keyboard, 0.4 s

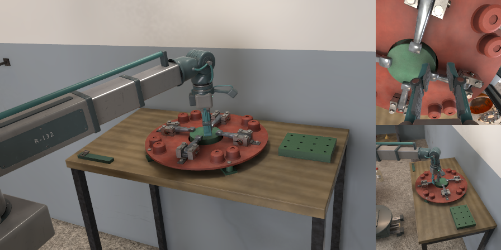R 13 556 1199, 3 100 -1, -7 0 -100, 30. Camera 1468, -4 41 91, 100 9 0

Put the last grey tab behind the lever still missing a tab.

> a109 w13 q17 j1
